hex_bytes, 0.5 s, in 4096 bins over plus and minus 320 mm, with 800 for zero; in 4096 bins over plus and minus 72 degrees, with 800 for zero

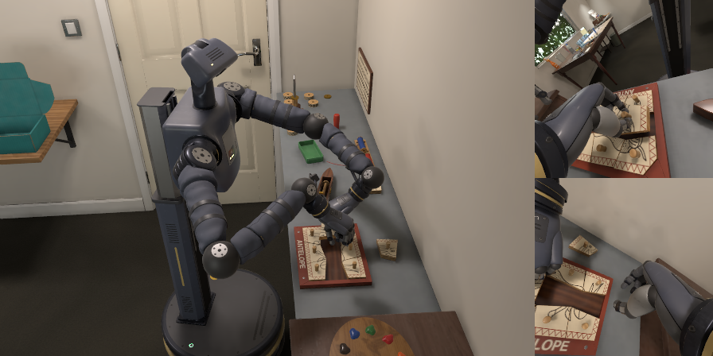R 165 1033 1124, 0 100 0, 99 0 -17, 15, tips 15 26 125, 15 67 125, 7 43 74, -10 40 66, -21 39 60. L 158 1121 1311, -18 98 6, 90 14 42, 1, tips 15 -36 124, 17 -58 125, 6 -45 62, -10 -43 56, -22 -42 51. Base. Camera 1976, -3 57 82, 100 5 0

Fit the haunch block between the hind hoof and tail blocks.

800800800800800800D858008008008008008008008008008008008008008008008007FD807803802806FEB800800800800800800800800800800800800800800800800800800
